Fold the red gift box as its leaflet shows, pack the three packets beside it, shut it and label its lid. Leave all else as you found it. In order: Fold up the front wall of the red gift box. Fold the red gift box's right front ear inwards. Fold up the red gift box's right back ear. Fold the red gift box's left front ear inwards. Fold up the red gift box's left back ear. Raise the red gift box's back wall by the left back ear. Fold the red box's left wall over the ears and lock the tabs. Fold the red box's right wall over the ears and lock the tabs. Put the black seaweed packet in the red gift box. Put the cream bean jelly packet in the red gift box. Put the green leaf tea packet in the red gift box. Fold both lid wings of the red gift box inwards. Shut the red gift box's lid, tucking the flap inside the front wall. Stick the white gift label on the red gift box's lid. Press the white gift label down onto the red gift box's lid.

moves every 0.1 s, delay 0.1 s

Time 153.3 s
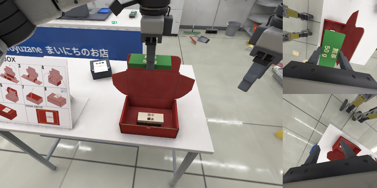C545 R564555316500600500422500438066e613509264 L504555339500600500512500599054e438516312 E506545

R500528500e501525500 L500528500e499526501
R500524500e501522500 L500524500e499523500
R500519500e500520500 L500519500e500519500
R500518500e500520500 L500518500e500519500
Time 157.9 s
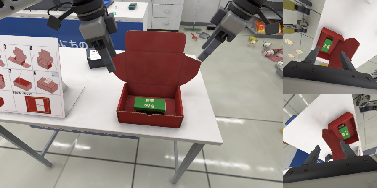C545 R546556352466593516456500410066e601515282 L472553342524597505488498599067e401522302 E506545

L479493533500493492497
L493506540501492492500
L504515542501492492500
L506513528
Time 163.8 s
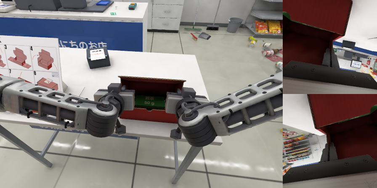C545 R531585339511540591401497513002e586525293 L480585345508540591400503508002e406546303 E506545

hold
hold
hold
L500500501499500500520
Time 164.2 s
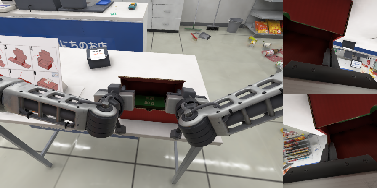C545 R531585339511540591401497513002e586525293 L480585345509540591400503508002e406546303 E506545

hold
hold
hold
L500500500
L499497489498500501500
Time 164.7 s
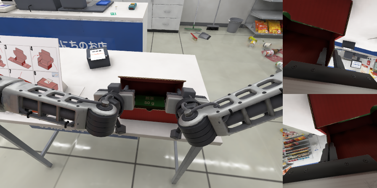C545 R531585339511540591401497513002e586525293 L480585345509541591400504508022e406546303 E506545

L497492475498501501500
L493489475500505505500
L489490485502511510500e480482492
L485492495503517516500e469475484
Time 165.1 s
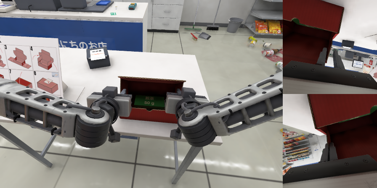C545 R531585339511540591401497513002e586525293 L478582336511542590401498513022e404546302 E506545

L481494501503522520505e460472473
L481494504503524521500
L485493504503524521508
L490491503503524522500
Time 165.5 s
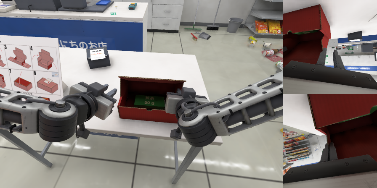C545 R531585339511540591401497513002e587525293 L470578336527543586415470542022e388534292 E506545

L495488501503524522512
L500486500503524522500
L503485499503524522504
L504484499503525522500
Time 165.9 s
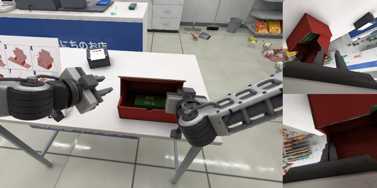C545 R531585339511540591401497513002e587525293 L469572336542552574453442567038e379523279 E506545

L504484499503525522508e497484491
L504484499504524522500e499488495
L503485499503524521500e502486498
L503490499502517515500e501490500
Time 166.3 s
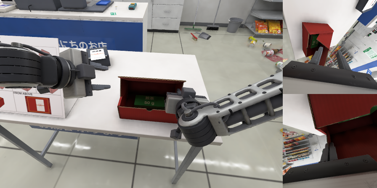C545 R531585339511540591401497513002e586525293 L470565336548563561499431572046e378516276 E506545

L501496499e500497500
Le500499500
hold
hold
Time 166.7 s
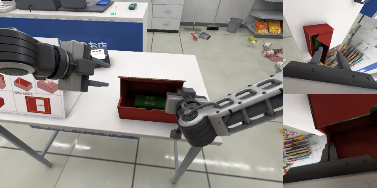C545 R531585339511540591401497513002e586525293 L471564335549565558507431572046e378515276 E506545

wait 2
L500502501
hold
L500502501
L500501501
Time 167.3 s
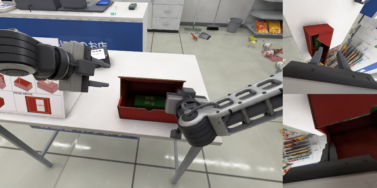C545 R531585339511540591401497513002e586525293 L471565336549565558507431572046e378516276 E506545

hold
hold
L517501498501500500500
L535502495503500500500
L543502494504501500500
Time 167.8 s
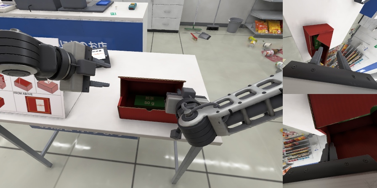C545 R531585339511540591401497513002e587525293 L475565335549565559507430571046e383514283 E506545

L542501494504501499500
L539500494503500499500e536495533
L536500495502500499484e536494528
L531500496
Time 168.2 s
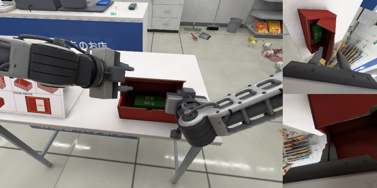C545 R531585339511540591401497513002e586525293 L491565332549561562507426567046e394512294 E506545

L525501498501500500500
L515500499
hold
hold
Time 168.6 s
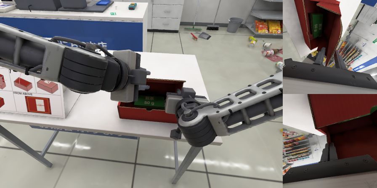C545 R531585339511540591401497513002e586525293 L501565331549560563507425566030e405511302 E506545

L499501501500500500470
hold
hold
hold
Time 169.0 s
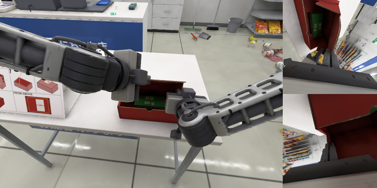C545 R531585339511540591401497513002e586525293 L502565331549560563507425566002e406511302 E506545

hold
hold
R500500501500500500500
hold
R500500501 L500501500
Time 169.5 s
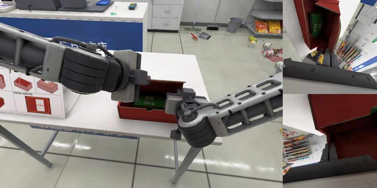C545 R531585339511540591401497513002e586525293 L501565331549560563507425566002e405511302 E506545

hold
R500500500500500500520
hold
hold
hold
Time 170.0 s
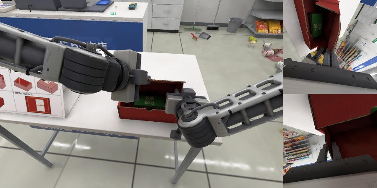C545 R531585339511540591401498513022e586525293 L502565331549560563507425566002e406511302 E506545

R500499495498500500500
R498494482497500500500
R502488474496499499500e505489496
R514485478491496495500e520476485
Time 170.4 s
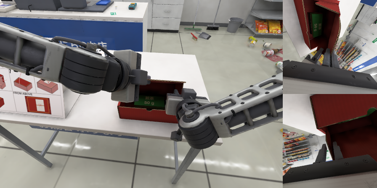C545 R531584334510543590401498512022e588523292 L502565331549560563507425566002e406511302 E506545

R526484488485493491495e534464471
R534485498480490487500e543464459
R533486506477486485492e540473455 L500502500502500500500
R522489517478483485500 L500505499509500499500
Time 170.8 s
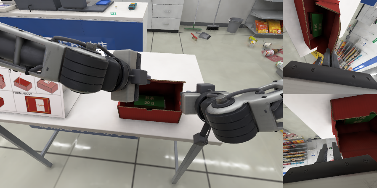C545 R540578330508558581401511502017e599512282 L501565331549560563507425566002e406511302 E506545

R510492526480480485500 L500507498516500499500
R500495533481478484500 L500508498519500498500
R494497536482476485497 L500507498519500498500
R490499537483475485500 L500506498520500498500
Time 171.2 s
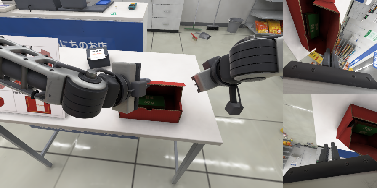C545 R546574340504579562409529469011e602502274 L501567330550546573506414550002e407519304 E506545

R487501537484475485495 L500506498520500498500
R480506535486475486500 L500506498520500498500e512525507
R473513534487474488500 L500506499520500498500e511525505
R465519533489473489500 L500507499520500498500e511525504
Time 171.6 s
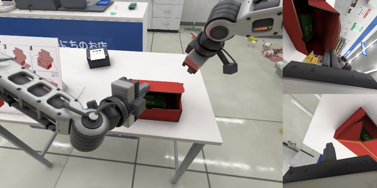C545 R539574357503591541438533429000e584503289 L501570329551519584502402521002e412532308 E506545

R460522531491473491500 L500507499520500498500e506531500
R460524528492475492500 L500506499519500498500e500536495
R463525525493477493500 L500506500519500498500e496538491
R469528518495482494500 L500505501519500498500e496535489
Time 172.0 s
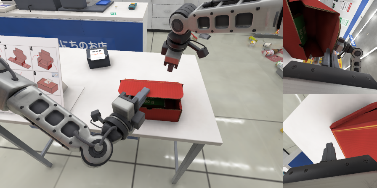C545 R522584370502596527474527407000e561517300 L501574328552494585500400494002e413547306 E506545

R477530510497488496500 L500506502519500498500e501529491
R486530503 L500506501520500498500e504524493
R493527497501498499500 L500506500518500498500e503523492
R497518492 L500503500511500499500e501515494
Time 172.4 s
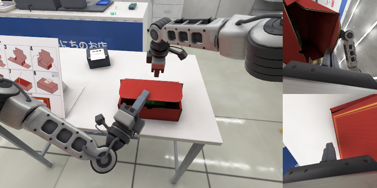C545 R513595374502597523489523403000e551526302 L501576329551472581497405470002e413556303 E506545

R498509490
R499503494
L500500500
R500500499
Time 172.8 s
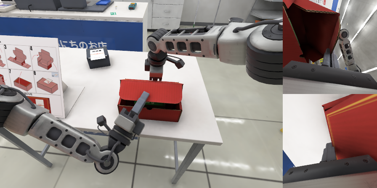C545 R512601371503597524490525404000e552527302 L501577329551464578496408461002e413560302 E506545

hold
L501502502499500500500
L501508506493500501500
L501515510485500501512
L500520513480500502500
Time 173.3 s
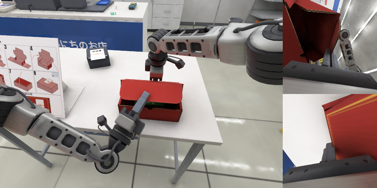C545 R513601371503597525489525404000e553527302 L502578329552468579496406465003e413560302 E506545

L500518512479499503510
L500515508479499503500e495489502
L501514505479500502507e495487503
L500513503478500502500
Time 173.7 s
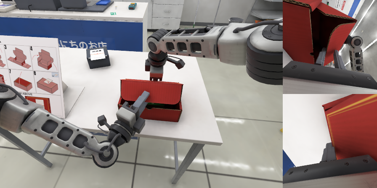C545 R513601371503597525489525404000e553527302 L502585333552496585499400496033e410556302 E506545

L500511501478500503505
L500509501479500503500
R499499498500500500500 L500508500479500502500
L500507500479500502500e496481504
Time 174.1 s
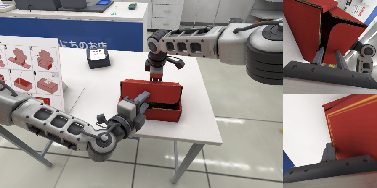C545 R513601371503597525489525404000e553527302 L502588333552520583502402522039e408552302 E506545

R499499499502500500500 L500506500479500502500e497478505
R499499499505500500500 L500506500479500503500
R499499499508500499500 L500506499480500503486
R499500500510500499500 L500507498482500502500
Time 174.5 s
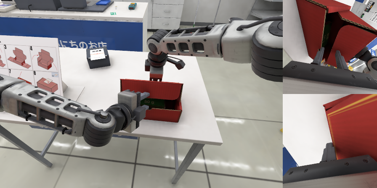C545 R513600371504595531489532406000e555524302 L502590333550547572506415552035e406542304 E506545

R499500501512500499500 L500508498484500502474
R500499501514500498500 L500507498487500501500
R500498501514500498500e508492498 L500506497491500501492
R500499501514499498500 L500502497496500500500
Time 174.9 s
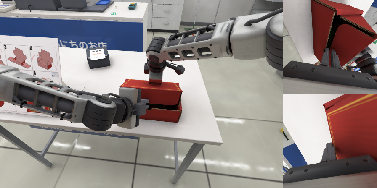C545 R512599371506587548490549413000e558520301 L502593331549561562507426567000e406538305 E506545

R500499501514499499500e508499499 L497499496498501500500
R500501500513499499500e508505500 L484493493496501499500
R500501501512500499500 L471488491494502499500
R501500502513500498500 L464486490493502499500e460478472
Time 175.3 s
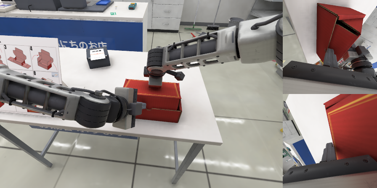C545 R512598372506579561491561422000e560520301 L497592329550564558508430571000e402536303 E506545

R501499503514500498500e504507500 L465487491493502499500e463479470
R501500502514500498500e506514501 L467489496493502499500e466480467
R501499502514500498500 L468490501493502499500
R501497502514500498500 L468489505494501499500
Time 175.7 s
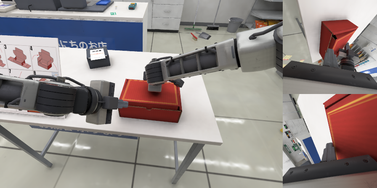C545 R512597372508566575493575434000e561523301 L482586326553569550509437577000e387528290 E506545

R501498502514500498500 L469490507495501499500
R501499501515500499500e502515500 L469491508495501499500
R501498501514500499500e505519500 L472491507496501499500e484501472
R501500501508500499500 L484494504e490504483
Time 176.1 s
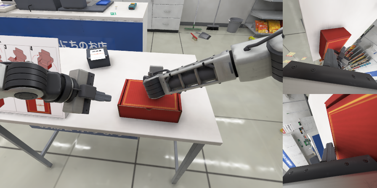C545 R512595373509550586494587451000e562527301 L469582329555571544509443582000e377523276 E506545

R501504501 L495500502
L500501501499500501500
L500501501
hold
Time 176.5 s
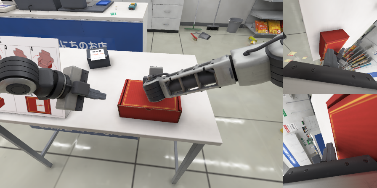C545 R512595373509547588495588453000e563529301 L466581329555572542509444582000e375524272 E506545

R501500501 L499501507501498501500
R502482500501500500500 L498505530506490505500
R502464499498499502500 L497508552512483508510
R502464496489497505500 L497508562515480510509
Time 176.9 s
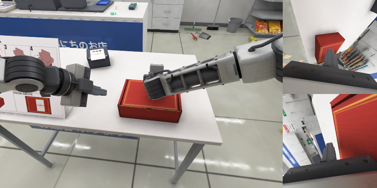C545 R513590372509548587494588452000e564527301 L466583338547572551505440580000e377524275 E506545

R501477492480495509500 L496507564515479510505
R500485489474494512500 L496507564515479510500e538509542
R500487487472494513500 L494507562515479510507e541508539
R500487487472494513500 L491506559514480510500
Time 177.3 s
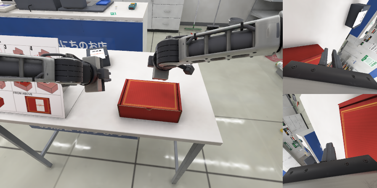C545 R513580368495572569488568428000e573516297 L464586365518563576493424565021e390526293 E506545

R499487486471493513500 L487505555513482509507
R499488484471493514500 L482506549511484507500
R499487485473493513500 L478505545509487506500
R499492490484495508500 L473505540508489506500
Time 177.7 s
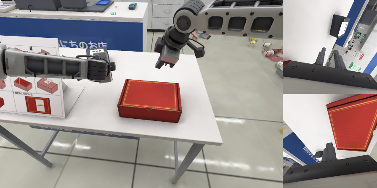C545 R513573362471591529486526404000e579517295 L457589389488548587488412547028e407534306 E506545

R498498496 L470505537507491505500e514508506
R499501499499500500500 L469506533505492504500e513506505
L471505532504494503500
L477509529503496502500
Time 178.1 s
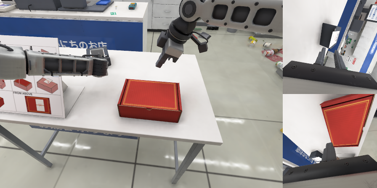C545 R513572361468592523487520403000e579518295 L446590403477540589489408538028e412536308 E506545

L485511524502497501500
L493507513
hold
hold
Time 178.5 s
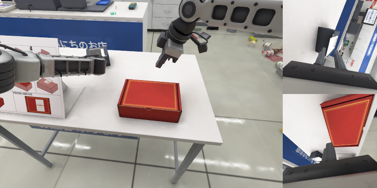C545 R513573361468592523487520403000e579518296 L440593411473538589488407536028e418541309 E506545

hold
L499501501
L497503507
L496505512
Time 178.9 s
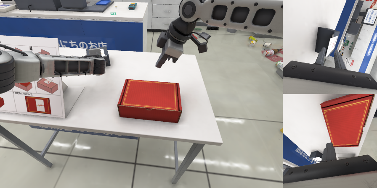C545 R513573361468592524487520403000e579518296 L440594412473538589489407536028e418541309 E506545

R500500500 L496507515
L497506514
L497504509
L499501503
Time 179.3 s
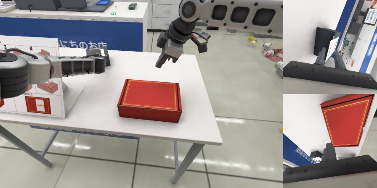C545 R512573361468592524487520403000e579518295 L438596417473538589489407536028e424544310 E506545

hold
L501500500500500500472
L500500500
hold
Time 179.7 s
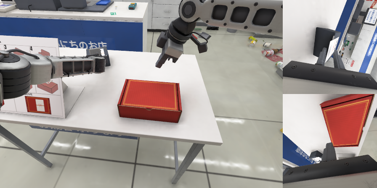C545 R512573361468592524487520403000e579518296 L438596418473537589489407535002e424544311 E506545

hold
hold
hold
L501492499503500501500
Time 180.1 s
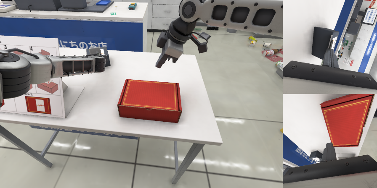C545 R512573361468592524487520403000e579518296 L438595418473536589489407534000e424544311 E506545

L502477499508501503500
L507467494510502503500e487484499
L514470485508503502500
L525477474505504501500
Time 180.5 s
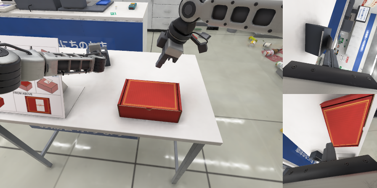C545 R513573361468592523487520403000e579518296 L441585416474525593493403524000e420541310 E506545

L532482466503505500500
L537485460501506500500
L539486458501506500500
L540487457501507500500e498490500
